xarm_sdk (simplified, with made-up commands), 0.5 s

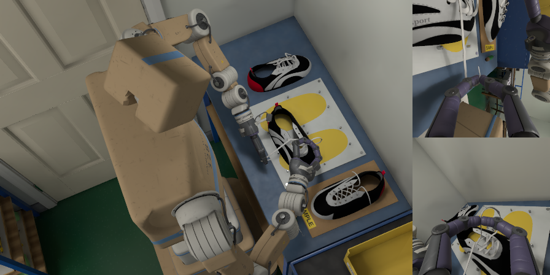R 435 -23 153, 64 75 -17, 56 -61 -56, 0, tips 0 -7 131, 0 5 131. L 285 8 71, 6 -87 -49, -4 -49 87, 0, tips 0 3 146, 0 -7 148. Base. Camera 51 -580 1660, 5 43 -90, 92 -37 -12
right.set_servo_cartesian([434.7, -23.2, 152.9, -106.4, -54.0, -27.5])
right.set_gripper_position(0)
right.move_thumb(0.0, -7.3, 130.6)
right.move_index(0.0, 5.4, 131.4)
left.set_servo_cartesian([285.0, 8.0, 71.0, 119.5, -3.5, 1.9])
left.set_gripper_position(0)
left.move_thumb(0.0, 2.7, 145.6)
left.move_index(0.0, -7.4, 147.6)
base.move(0.0, 0.0, 0.0)

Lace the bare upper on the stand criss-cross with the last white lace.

right.set_servo_cartesian([434.7, -23.6, 152.7, -106.4, -54.0, -27.5])
right.move_thumb(0.0, -4.1, 128.5)
right.move_index(0.0, 0.4, 128.4)
left.set_servo_cartesian([281.2, -12.9, 39.1, 121.9, -0.1, 4.0])
left.set_gripper_position(51)
left.move_thumb(0.0, 17.9, 145.7)
left.move_index(0.0, -17.4, 146.6)
